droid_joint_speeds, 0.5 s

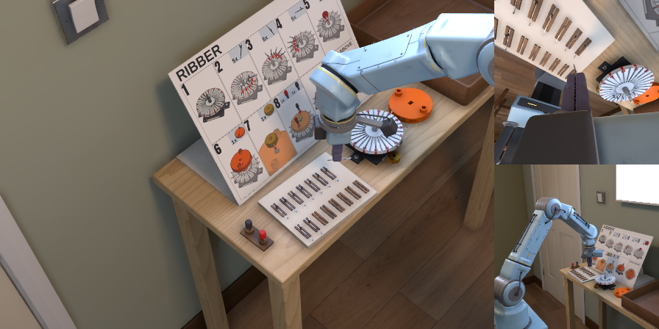R joints -14 35 -1 95 -15 58 -51, 583 124 851, 1 0 -100, 74 -67 1, 0. Torso joints 397. Camera 4 796 1887, 51 -40 -77, -69 -72 -8

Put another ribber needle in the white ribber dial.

[0.64, 0.11, 0.37, -0.19, -0.32, 0.15, -1.88, 1.00, 0.000]
